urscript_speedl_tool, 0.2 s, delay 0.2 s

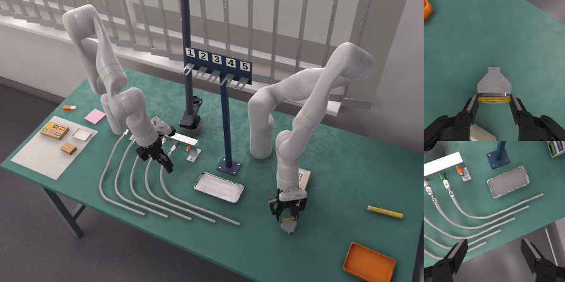R -256 1100 836, 16 99 2, 66 -9 -75, 85. L 182 1289 716, 2 96 -29, -99 -2 -14, 53. Camera 2147, -6 76 64, 100 7 0

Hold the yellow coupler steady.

speedl(in_tool([0.000, 0.000, 0.000, 0.00, 0.00, 0.00]), a=5) # right
rq_move(0) # right
speedl(in_tool([-0.013, 0.004, -0.017, -0.18, -0.03, 0.49]), a=5) # left
rq_move(127) # left
